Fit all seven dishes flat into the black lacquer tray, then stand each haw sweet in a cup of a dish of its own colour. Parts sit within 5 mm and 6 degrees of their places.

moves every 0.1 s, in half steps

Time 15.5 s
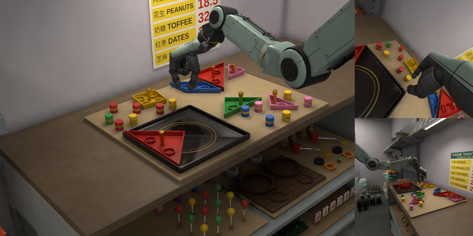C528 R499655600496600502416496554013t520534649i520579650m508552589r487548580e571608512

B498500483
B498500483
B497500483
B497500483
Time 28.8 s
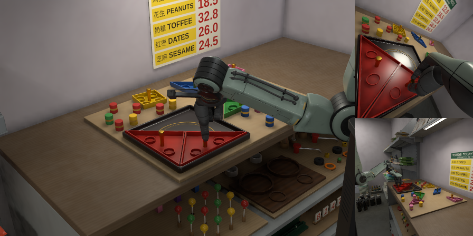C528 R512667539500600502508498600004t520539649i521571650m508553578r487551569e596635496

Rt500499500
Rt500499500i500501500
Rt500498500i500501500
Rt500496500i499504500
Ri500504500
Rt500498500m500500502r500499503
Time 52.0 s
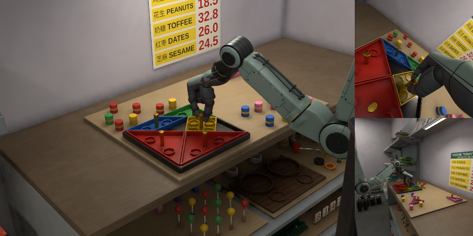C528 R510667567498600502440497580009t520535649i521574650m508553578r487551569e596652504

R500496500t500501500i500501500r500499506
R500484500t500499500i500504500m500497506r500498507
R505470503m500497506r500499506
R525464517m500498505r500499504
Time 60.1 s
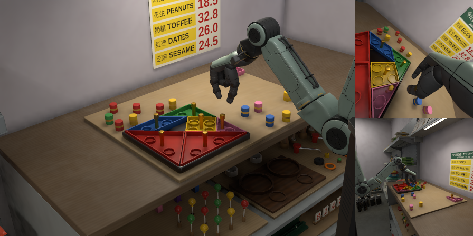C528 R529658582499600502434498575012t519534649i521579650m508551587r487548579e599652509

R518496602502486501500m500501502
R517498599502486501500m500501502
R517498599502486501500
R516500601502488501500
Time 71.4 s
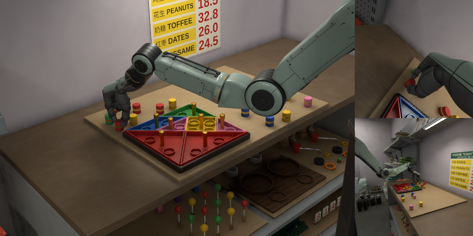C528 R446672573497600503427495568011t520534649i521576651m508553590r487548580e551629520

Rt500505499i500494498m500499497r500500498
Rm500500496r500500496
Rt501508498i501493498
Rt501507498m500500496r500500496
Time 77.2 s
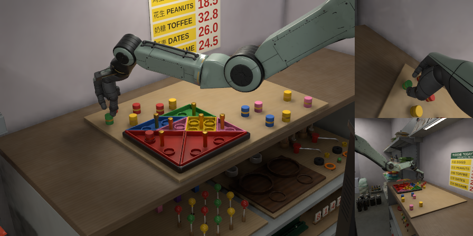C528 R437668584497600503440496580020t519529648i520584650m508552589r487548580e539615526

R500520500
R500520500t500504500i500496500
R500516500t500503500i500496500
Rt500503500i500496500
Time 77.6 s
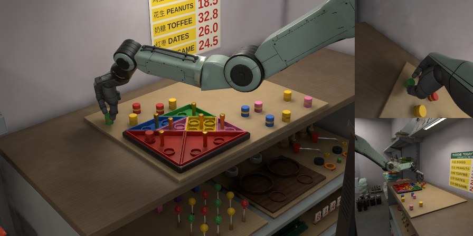C528 R437672584497600503440496580014t520533648i520580650m508552589r487548580e539615526

Rt500503500i500496500
Rt500503500i501496500
R500500500t500501500i500499500
Rt500504499i500496499m500500497r500500498
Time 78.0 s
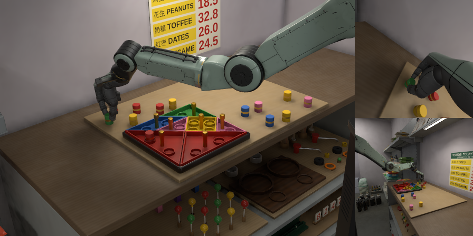C528 R436672584497600503440496580011t520535649i521577650m508552589r487548580e539615526

Rm500499496r500500496
R500498500t501505499i501495499m500500496
R503486499m500500496r500500496
R509470500m500500496r500500497
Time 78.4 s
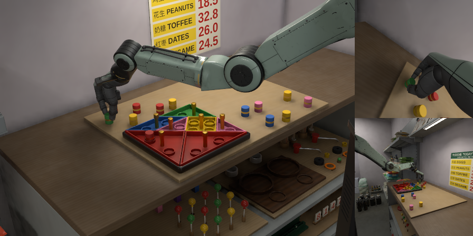C528 R437671584497600503440496580010t520535648i521577650m508552584r487548575e539615526

R531462502t500505499m500500496r500501497
R552460502
R567468504
R582476505m500501499r500501499
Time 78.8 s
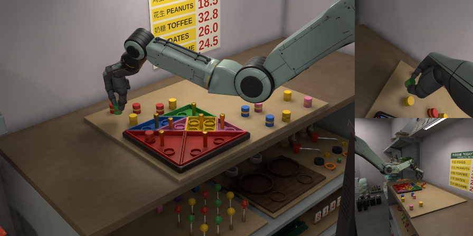C528 R444664584497600504440495580010t519535648i521577650m508552581r487549572e547623525

R594486505
R601492505
R605498505
R610502505499498497500
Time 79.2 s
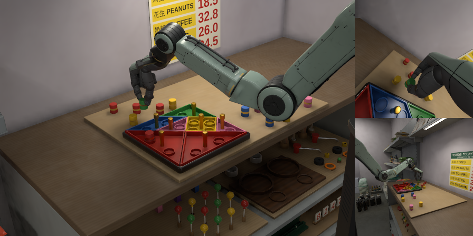C528 R468660586496600504440495580011t519536648i521577650m508553580r487550572e562636522

R609504507
R604508507
R594512505
R567518504
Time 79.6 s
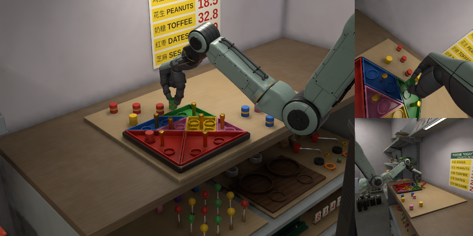C528 R491662587497600504439495579010t519536648i521577650m508553580r487550572e577644518

R536522502
R512516502
hold
Rt502505499
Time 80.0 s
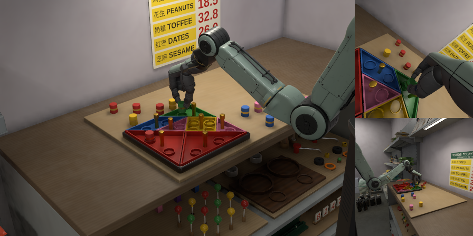C528 R496665587497600503439496579010t519536648i521577650m508553580r487550572e581646517

R501500498
hold
hold
R498504499
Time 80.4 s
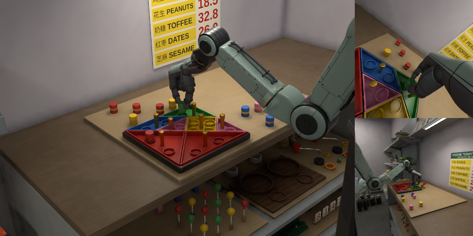C528 R496665587497600503439496579011t520535649i521577650m508553580r487550572e581646517

R498508499
R500512500
R500514500
R500516500
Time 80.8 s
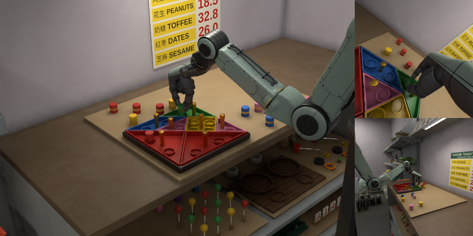C528 R495667587498600503439496579011t520535649i521577650m508553580r487550572e582646516

R500514500t500504499i500497499
R501510498t500501500i500499500
Rt500499500i500501500
R500502500
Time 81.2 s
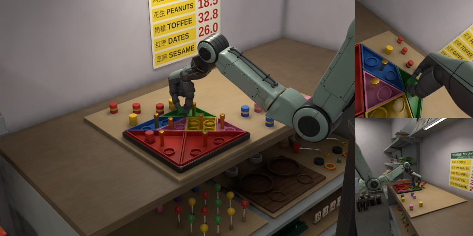C528 R495670587498600503439496579012t520535649i521578650m508553580r487550572e582647516

Rt500499500i500501500
Rt500499500i500501500
Rt500497500i499503500
hold
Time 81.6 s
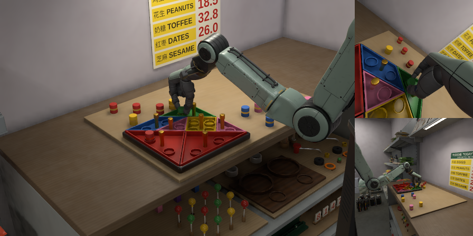C528 R495670587498600503439496579014t520533649i521579650m508553580r487550572e582647516

Rm500500503r500499503
R502496501r500499505
R501482503t500497500i500503500r500499506
R497468510m500500503r500499504
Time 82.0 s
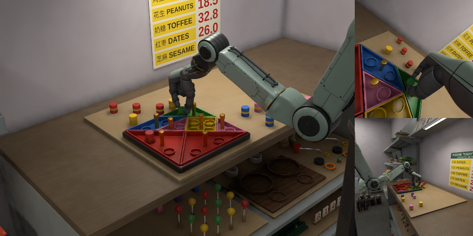C528 R496668587497600503439496579018t520531649i520582650m508553583r487549577e582646516

R485466538r500499503
R472474569m499500503
R464490588m499500503
R465506586
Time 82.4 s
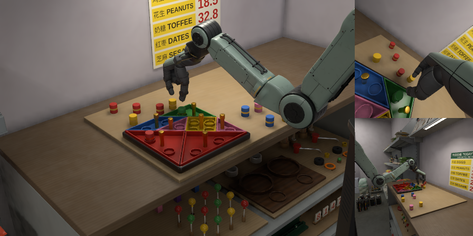C528 R490663600498600503439496579021t520529649i520584650m508553586r487548579e574640526

R480520555m500500503
R493528521
R500520504m500500502
hold
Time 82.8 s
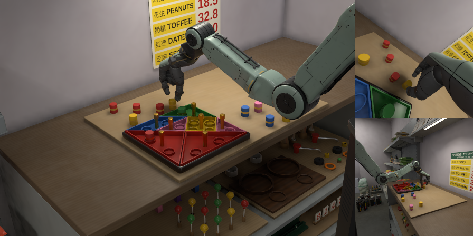C528 R487667608498600503439496579021t520528649i520584650m508553589r487548579e571638530

hold
R500514500t500503500i500495500
R498526499t499505500i500494500
R498524499i500494500
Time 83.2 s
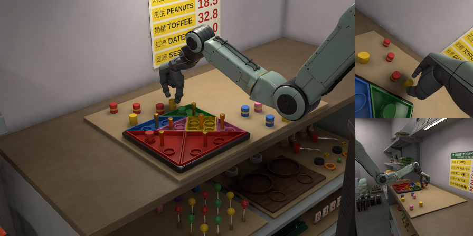C528 R487671608498600503439496579017t520531649i520581650m508553589r487548579e572638529

R500514500t500504500i501494500
Rt501504500i501494500
R500502500t500504500i500494500
Rt500502500i500496499
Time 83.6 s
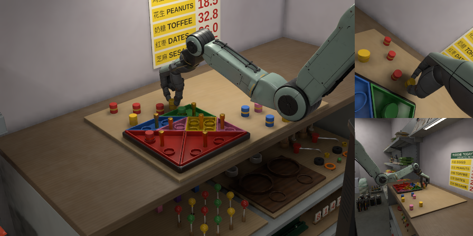C528 R487672608497600503439496579011t519534649i521576651m508553589r487548579e572639529

Rt501505499i501494498m500500497r500501497
Rt501505498m500500496r500500496
Rt501508498i501493498
Rm500500496r500500497
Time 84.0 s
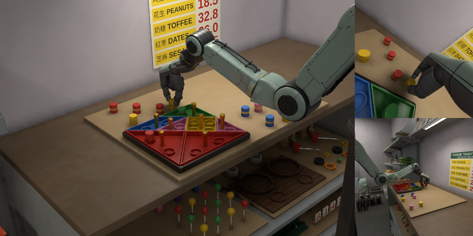C528 R487672608498600503439496579011t519534649i521575650m508553586r487548576e572639529

R503486499
R505470496500502500500m500500496r500501497
R513448485500504500500
R524434470500506500500
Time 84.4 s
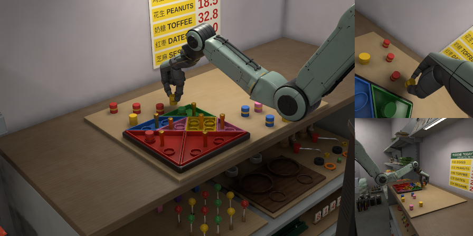C528 R488666606497600504441496580011t519534649i521575650m508553582r487549572e572639529

R541442452500510500500m500500498r500501499
R555460437500514500500
R561480426498514499500
R563492426499516497500
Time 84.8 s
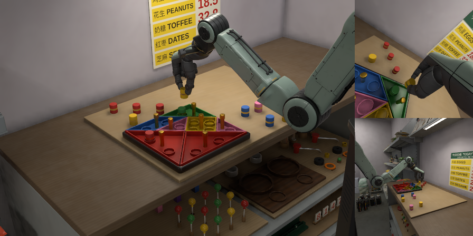C528 R499657593497600504448495585011t519534649i521575650m508553580r487550572e578644521

R564502424499516497500
R563510426498516499500
R558524432498514499500
R550534441499512497500
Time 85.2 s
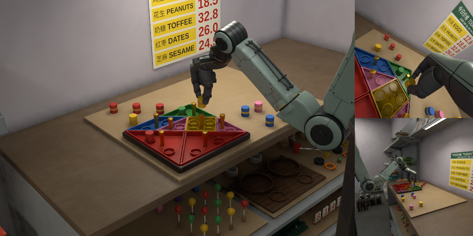C528 R511658579497600505458494591011t519534649i521575650m508553580r487550572e590650508

R532536463499508497500
R512532486
R502520497
R500508500498500499500
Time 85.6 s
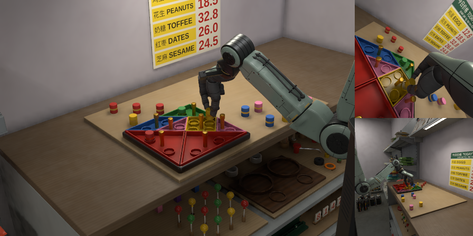C528 R517665572498600505462495592011t519534649i521575650m508553580r487550572e597652503

hold
hold
R500504500
R498508499
